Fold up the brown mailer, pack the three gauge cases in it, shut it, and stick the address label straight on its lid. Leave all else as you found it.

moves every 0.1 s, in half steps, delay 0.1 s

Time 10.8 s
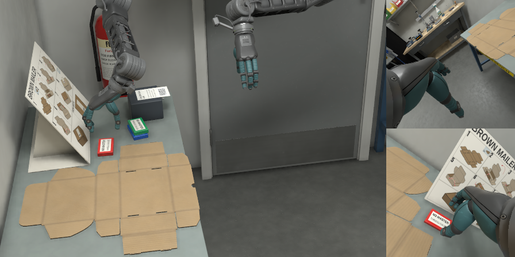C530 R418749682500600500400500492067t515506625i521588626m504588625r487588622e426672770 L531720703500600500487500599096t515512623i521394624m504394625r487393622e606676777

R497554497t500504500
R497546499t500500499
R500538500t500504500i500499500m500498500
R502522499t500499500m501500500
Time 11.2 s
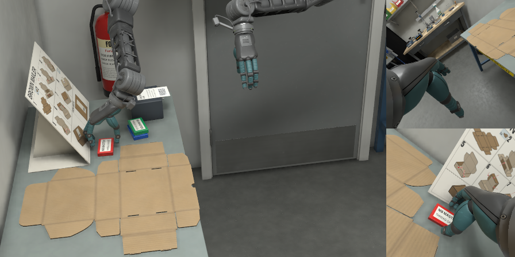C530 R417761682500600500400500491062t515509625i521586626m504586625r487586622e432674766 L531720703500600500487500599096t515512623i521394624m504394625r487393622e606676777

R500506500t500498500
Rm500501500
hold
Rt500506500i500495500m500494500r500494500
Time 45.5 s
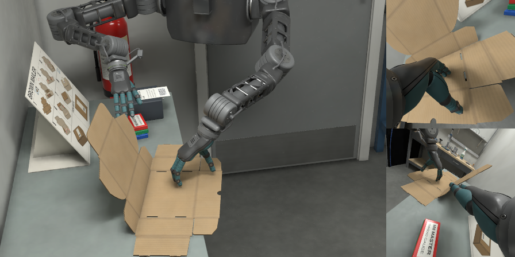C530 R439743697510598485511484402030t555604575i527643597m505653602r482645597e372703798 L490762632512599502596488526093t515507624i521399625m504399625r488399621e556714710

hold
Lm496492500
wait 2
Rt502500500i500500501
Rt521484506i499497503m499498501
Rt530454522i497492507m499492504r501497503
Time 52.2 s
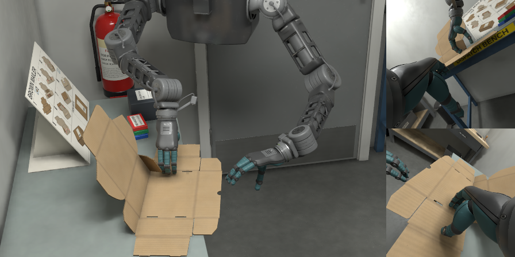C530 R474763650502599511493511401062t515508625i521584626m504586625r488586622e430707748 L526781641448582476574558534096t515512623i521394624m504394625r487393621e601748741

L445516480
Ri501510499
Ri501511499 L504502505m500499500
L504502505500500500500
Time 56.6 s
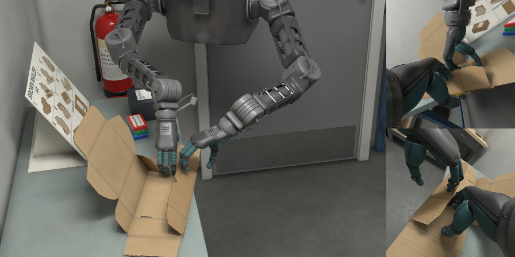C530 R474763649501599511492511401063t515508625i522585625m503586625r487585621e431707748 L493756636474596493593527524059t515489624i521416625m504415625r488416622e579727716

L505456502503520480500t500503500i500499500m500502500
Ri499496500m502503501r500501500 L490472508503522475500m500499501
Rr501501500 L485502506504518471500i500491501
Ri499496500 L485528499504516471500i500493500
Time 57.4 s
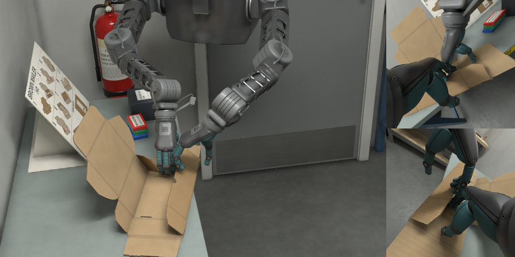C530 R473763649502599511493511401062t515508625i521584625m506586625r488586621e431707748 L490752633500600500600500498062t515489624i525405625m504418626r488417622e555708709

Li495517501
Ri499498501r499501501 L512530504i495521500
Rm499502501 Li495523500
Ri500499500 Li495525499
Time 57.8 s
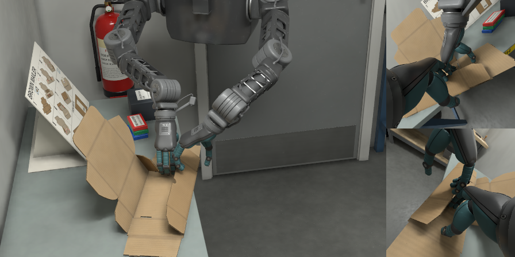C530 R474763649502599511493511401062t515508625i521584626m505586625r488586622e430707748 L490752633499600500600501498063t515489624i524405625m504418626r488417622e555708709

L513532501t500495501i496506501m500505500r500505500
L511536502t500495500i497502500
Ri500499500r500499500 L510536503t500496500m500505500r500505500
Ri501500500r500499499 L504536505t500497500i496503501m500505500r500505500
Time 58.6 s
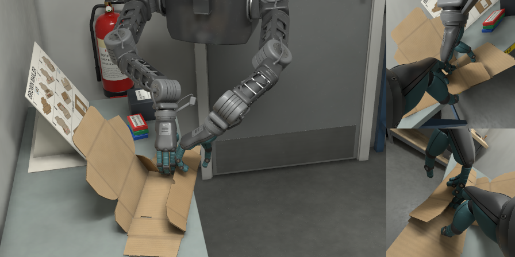C530 R474763649502599511492511401062t515508625i520583625m504585625r487585621e430707748 L491754633498600500600502498051t515482624i525402625m504429626r488428622e554708709

Lt500497500i496502500m500506500r500505500
Ri501503500m498502502 Lt499497500i496501500m500506500r500505500
Rr501502500 Lt499497500i496500500m500506500r500505500
Ri502503501 Lt500496500m500506500r500505500
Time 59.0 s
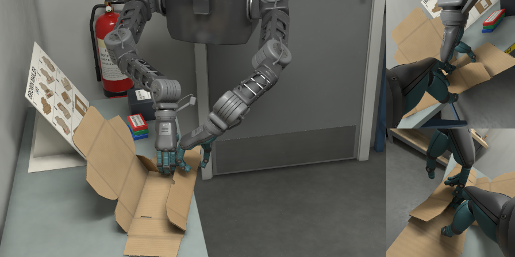C530 R474763649502599511492511401062t515508625i520583625m504585625r487585621e430707748 L490754633498600500600502498045t515479624i525403625m504436626r488433622e554708709

Ri502504501 Lt500496500m500506500r500505500
Lt500496500m500506500r500505500
R504520516r499501500 Lt500496500m500506500r500505500
R504510516i503505500 Lt500496500m500506500r500505500
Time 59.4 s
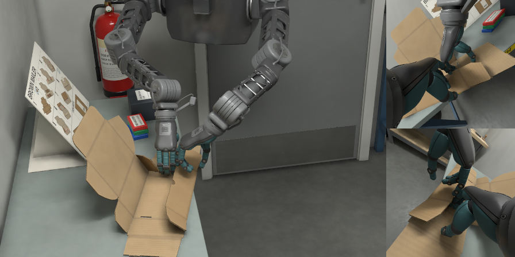C530 R474763649503599511492511401062t515508625i520583626m504586625r488586621e430707748 L490754633498600500600502497035t515474625i525402626m504444626r488441622e554708709

R504492518503498503500i503505500r499500501 Lt500496500r500505500
R507472519497500503500e481482501 Lt500496500r500505500
R512454521482500504500m500499500 Lt500496500m500501499r500505500
R516448526464502507500i502501499m501498499 Lt500496500i498501500r500503500
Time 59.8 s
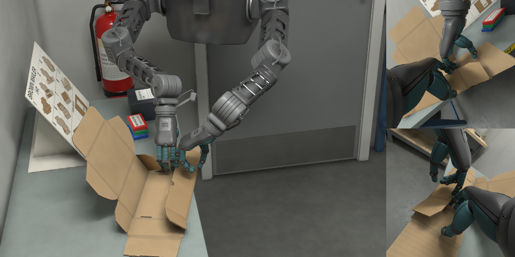C530 R474761652502599511491511401065t515508625i521587626m503588627r487587622e428706749 L490755633498600500600502498029t515469625i523401625m504449626r488446622e553709709

R518456536456506508500i501500499r500500499 Lt500496500
R519460544453506507500i500499500m501499499 Lt500496500
R513470536463504503500i498498500 Lt500496500
R507486519481500501500i498498500 Lt500496500
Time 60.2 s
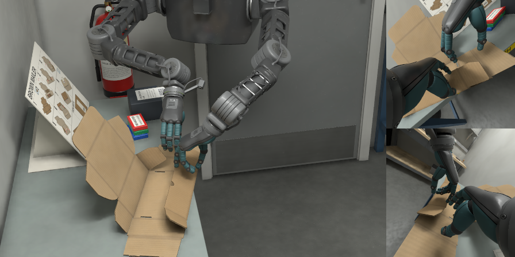C530 R478749658497597477488477403064t515508625i523587625m504585626r487586621e414704753 L490755633500600500600500498024t515464625i523400625m504450625r488449622e553709709

Lt500496500
Lt500495500
Lt500497498i498506501r500485500
Lt500495497i498508501m500501499r500482500
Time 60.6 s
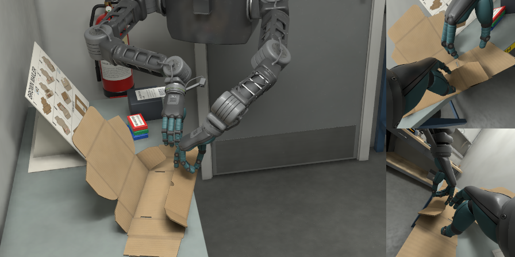C530 R478748659497596473488472405063t515508625i521586625m504585625r487586621e412705754 L490755633500600500600500498019t516459625i523400625m504450625r488448622e553709709

R499502503
R499502503
R499502503
hold
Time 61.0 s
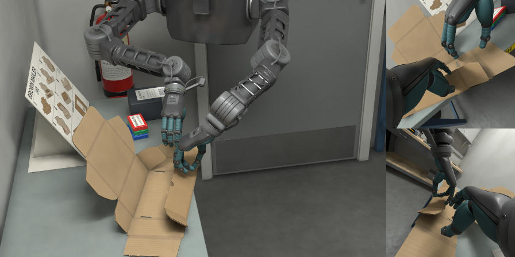C530 R478748659496596473488473405063t515508625i521586625m504585625r487586621e412705754 L489755633500600500600500498015t516456622i523401625m504450624r488431622e553709709

hold
hold
hold
hold
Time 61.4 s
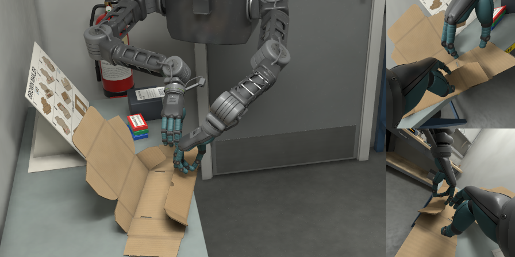C530 R478748659497596473488473405063t515508625i521586625m504585625r487586621e412705754 L489755633500600500600500498015t516456622i523401624m504450624r488431622e553709709

hold
hold
hold
hold
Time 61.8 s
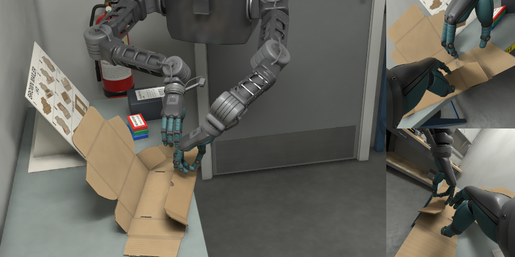C530 R478748659497596473488473405063t515508625i521586625m504585625r487586621e412705754 L489755633500600500600500498015t516456622i523401624m504450624r488431622e553709709

hold
Li498507502
hold
hold
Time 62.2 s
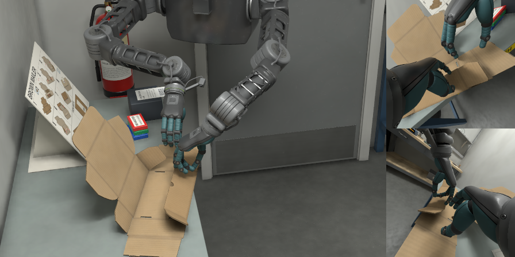C530 R478748659497596473488473405063t515508625i521586625m504585625r487586621e412705754 L489755633500600500600500498016t516456622i523401625m504450624r488431622e553709709

hold
hold
hold
hold
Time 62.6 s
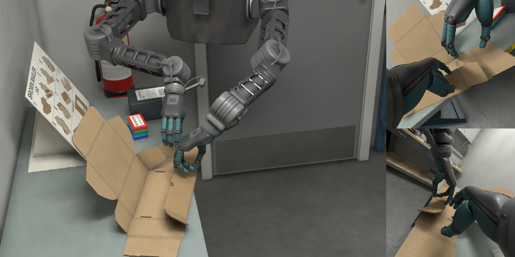C530 R478748659497596473488473405063t515508625i521586625m504585625r487586621e412705754 L489755633500600500600500498016t516456622i523401625m504450624r488431622e553709709

hold
hold
hold
hold
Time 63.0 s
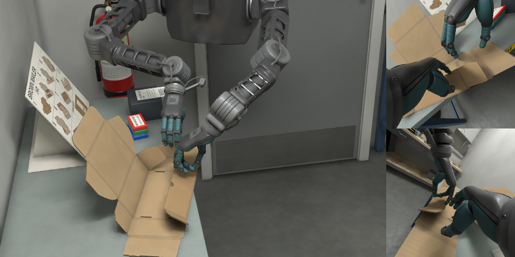C530 R478748659497596473488473405063t515508625i521586625m504585625r487586621e412705754 L489755633500600500600500498016t516456622i523401625m504450624r488431622e553709709

hold
L509510501t499503501i498507501m500497501r500498500
L511496500t499519503m499482503r500490501
L511486500t499536503m500470503r500485501
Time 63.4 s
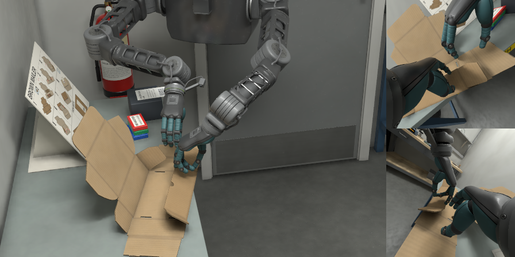C530 R478748659497596473488473405063t515508625i521586625m504585625r487586621e412705754 L490755633501600500600499498019t516458623i522401625m504447625r488430622e553708709

L506480498t500537501i499506500m500470500r500481500
L497478499499500498500t500524499i500506500r500486499
L489474498501502502500m500487498
L484472497i500502500
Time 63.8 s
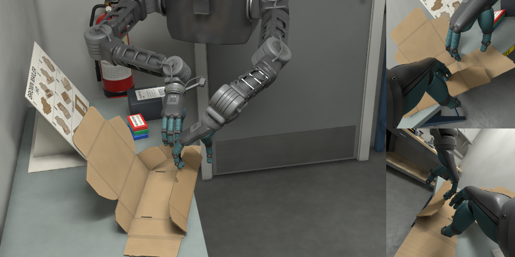C530 R478748659497596473488473405063t515508625i521586625m504585625r487586621e412705754 L490750633502600500600498498070t515496625i521409625m504415626r487409622e554706709

L484474497499500503500i499500500m500494499
L491484499499500503500i500499500m500496500
Lm500499500
hold
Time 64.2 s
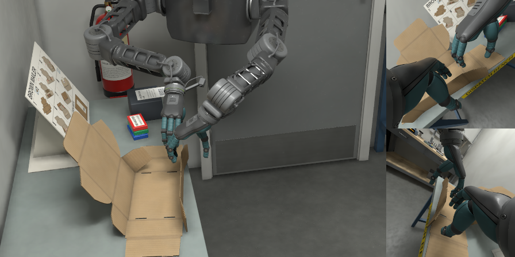C530 R478748659497596473488473405063t515508625i521586625m504585625r487586621e412705754 L488745633500600500600500498075t515498624i521409625m504407625r487408622e550703708

Lm500501500
hold
hold
L499502498
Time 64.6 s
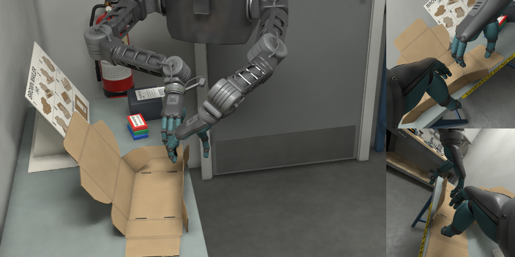C530 R478748659497596473488473405063t515508625i521586625m504585625r487586621e412705754 L488745633500600500600500498075t515498624i521409625m504408625r487408622e550703708

hold
hold
hold
hold
R483498506500496500500 L489500504501498497500t500495500i500505500m500505500r500504500
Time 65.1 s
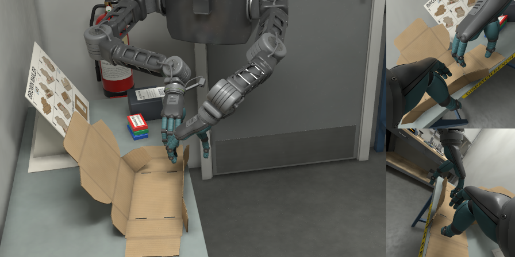C530 R478748659497596473488473405063t515508625i521586625m504585625r487586621e412705754 L488745633500600500600500498075t515498624i521409625m504408625r487408622e550702709

R468496512500492500500e464492518 L476502509500494496500
R461496515500490500500e459490522 L468504512499494496500i500505500m500505500r500504500
R461496515500488500500 L473508512499494498500t500496500i500505500m500505500r500504500
R465498515500488500500 L484516508501496497500t500496500i500505500m500505500r500504500
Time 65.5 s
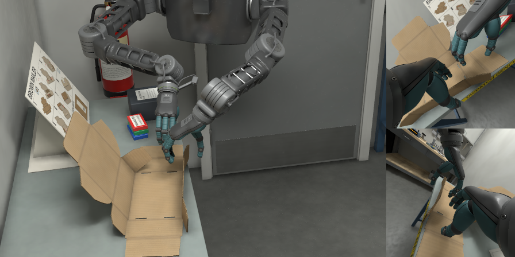C530 R472747661498596473492472404063t515508625i521586625m504585625r487586621e405703758 L483746634502600500600498501066t515494624i521414625m504413625r487412622e549703709

R467498515502490499500 L495526504t500496500i500505500m500505500r500505500
R478498508502494499500 L498530501t500496500i500505500m500505500r500505500
R492500501500498500500 L500532500t500496500i500505500m500505500r500505500
R502500499 L500532500t500496500i500505500m500505500r500505500
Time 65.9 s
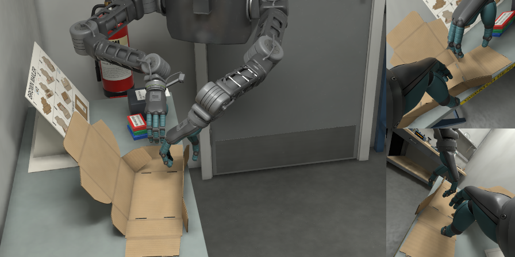C530 R465747664500596473499473404063t515508625i521586625m504585625r487586621e398703762 L481751635504600500600496503055t515489624i521420625m504419625r488418622e547705710

L502532499t500496500i500505500m500505500r500505500
L500526500t500496500i500505500m500505500r500505500
L498518501t500496500i500505500m500505500r500505500
Lt500496500i500505500m500505500r500506500
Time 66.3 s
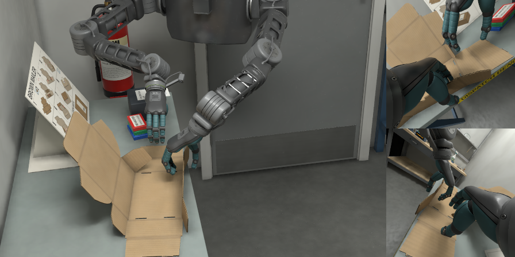C530 R466747664500596473499473404063t515508625i521586625m504585625r487586621e398703763 L481757635503600500600497503043t515484624i521427625m504426625r488424622e546708710

Lt500495500i500505500m500505500r500506500
Lt500495500i500505500m500505500r500506500
L500502500t500495500i500505500m500505500r500506500
Lt500495500i500505500m500505500r500506500
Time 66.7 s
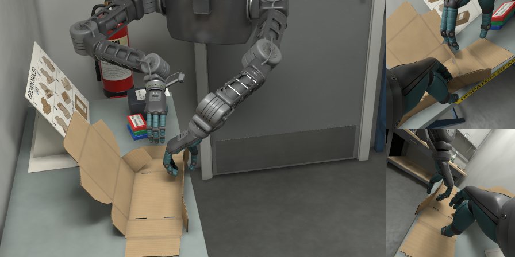C530 R466747664500596473499473404063t515508625i521586625m504585625r487586621e398703763 L481758635503600500600497503031t515479625i521433625m504432625r488431622e546708710

Lt500495500i500505500m500505500r500506500
Lt500495500i500505500m500505500r500506500
Lt500495500i500505500m500505500r500506500
Lt500495500i500505500m500506500r500506500
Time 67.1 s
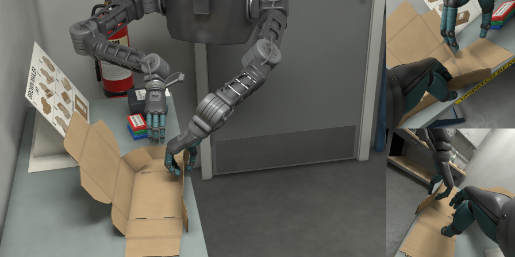C530 R466747664500596473499473404063t515508625i521586625m504585625r487586621e398703763 L481758635503600500600497503019t515473625i521440625m504439626r488439622e546708710

Lt500495500i500506500m500506500r500506499
Lt500494500i500506500m500506500r500506499
Lt500494500i500505500m500505500r500504500
Lt500494500
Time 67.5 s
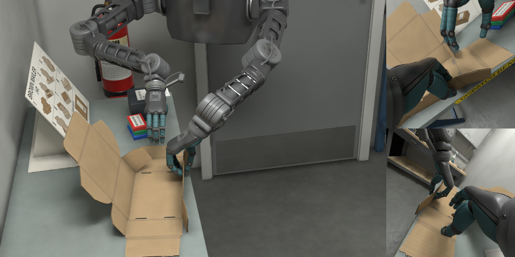C530 R466747664500596473499473404063t515508625i521586625m504585625r487586621e398703763 L481758635503600500600497503005t515466625i521446626m504446626r488447621e546708710

Lt500498499i500502499m500501499r500503500
Lt501483494i499510496m500505497r500503499
Lt504468484i498518491m501510494r501505498
Lt506459476i497524487m501512493r501507497
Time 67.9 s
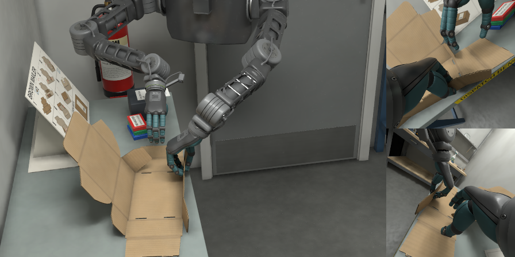C530 R466747664500596473499473404063t515508625i521586625m504585625r487586621e398703763 L481758635503600500600497503000t515464625i521450625m504449625r487449622e546708710

hold
Lr501507497
Lt505461477m501511494
R499500498 Li497524487
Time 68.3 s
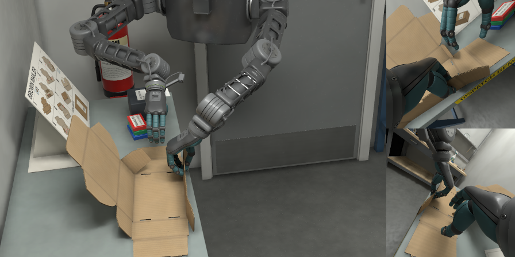C530 R466747664500596473499473404063t515508625i521586625m504585625r487586621e398703763 L481758635503600500600497502000t516462624i521450625m504450624r487451621e546708710

R501498497
hold
hold
hold
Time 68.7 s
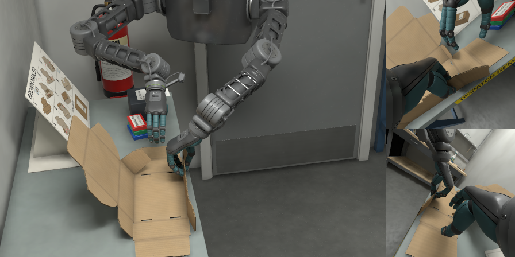C530 R466746663500596473499473404063t515508625i521586625m504585625r487586621e398703762 L481758635503600500600497502000t516462624i521450625m504450625r487451621e546708710

R504500500 L504500500
R511500502500502500500 L511500500500502500500
R519502506500504500500 L516500503500504500500r502507497
R525502510500506500500 L517500506500504500500
